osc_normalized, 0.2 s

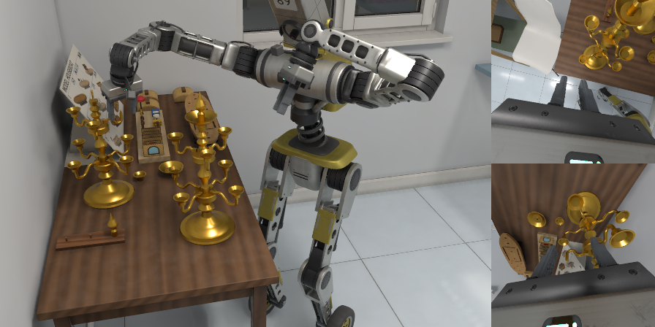R 455 -402 1109, -11 -30 -95, 97 -23 -3, 64. L 337 97 1207, 44 -19 -88, -63 -77 -15, 24. Base. Camera 1382 758 1743, -70 -52 -50, -59 81 -1

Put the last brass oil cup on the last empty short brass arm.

[-0.195, 0.034, -0.188, -0.014, 0.022, 0.023, -0.16, 0.000, 0.000, 0.000, 0.000, 0.000, 0.000, 0.57, 0.000, 0.000, 0.000]
